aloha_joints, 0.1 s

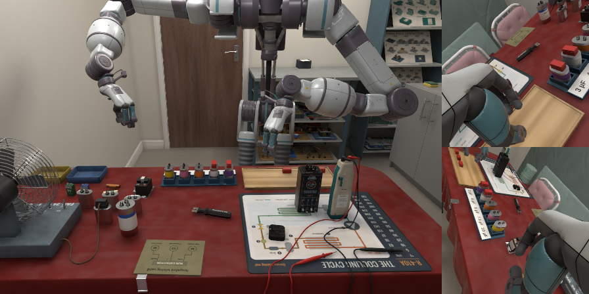R joints 59 103 -84 114 128 -34 -74, 374 -527 195, 1 0 -100, 57 82 0, 10, tips 24 37 133, 26 80 136, 8 54 93. L joints 26 44 -69 142 -3 -88 66, 329 43 118, 0 -1 -100, -98 20 0, 30, tips 21 -32 153, 33 -83 154, 9 -83 155. Torso joints 555. Base. Camera 1438 65 600, -90 -18 -39, -19 98 -1
[0.457, 0.761, -1.200, 2.485, -0.052, -1.538, 1.145, 0.25, 0.021, -0.032, 0.153, 0.033, -0.083, 0.154, 0.009, -0.083, 0.155, 1.038, 1.799, -1.463, 1.998, 2.232, -0.598, -1.299, 0.08, 0.024, 0.037, 0.133, 0.026, 0.080, 0.136, 0.008, 0.054, 0.093, 0.555, 0.000, 0.000, 0.000]

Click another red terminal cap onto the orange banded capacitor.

[0.379, 0.800, -1.136, 2.489, -0.121, -1.643, 1.326, 0.26, 0.022, -0.032, 0.153, 0.033, -0.083, 0.154, 0.009, -0.084, 0.154, 1.037, 1.798, -1.462, 1.997, 2.229, -0.598, -1.296, 0.08, 0.024, 0.037, 0.133, 0.026, 0.079, 0.136, 0.008, 0.054, 0.092, 0.555, 0.000, 0.000, 0.000]
